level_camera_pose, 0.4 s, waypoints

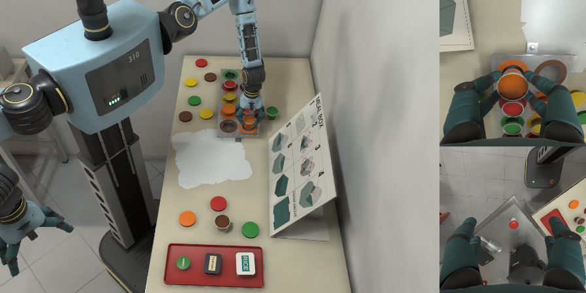R -392 761 367, 0 100 0, 66 0 75, 112, tips 19 -66 131, 19 66 131, -19 66 131, -19 -66 131. L 119 1069 1041, 0 100 0, -100 0 4, 32, tips 19 24 131, 19 -24 131, -19 -25 131, -19 25 131. Base. Camera 1134, 0 76 64, 100 0 0
R402690342500600500566500575112t500500500i500500500m500500500r500500500 L530767510500600500400500504032t500500500i500500500m500500500r500500500 B500500500

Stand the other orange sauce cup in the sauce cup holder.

L530771510500600500400500504018t500496499i500506498m500508499r500492498
